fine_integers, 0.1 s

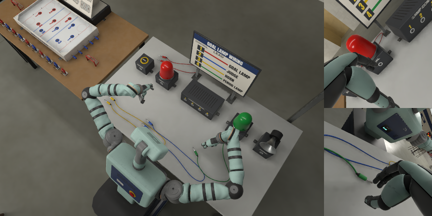R 484 -225 96, 1 5 -100, -74 67 3, 28, tips 13 19 104, 18 59 105, 3 60 105. L 491 271 179, 0 0 -100, -100 0 0, 81, tips 13 10 103, 18 -89 104, 3 -90 105. Base. Camera 33 -278 1526, 30 28 -91, 64 -77 -3
48429,-22464,9642,-12557,28498,665,2827,1275,1858,10429,1757,5936,10510,349,5953,10530,49150,27073,17862,22221,-22183,-21,8060,1269,1030,10332,1783,-8903,10426,346,-8952,10525,0,0,0

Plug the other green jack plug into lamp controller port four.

45569,-20963,9315,-14827,27396,590,2825,1262,1861,10429,1771,5893,10508,318,5995,10534,49157,27056,17862,22217,-22181,-19,8060,1269,1030,10332,1783,-8903,10426,346,-8952,10525,22,-10,3
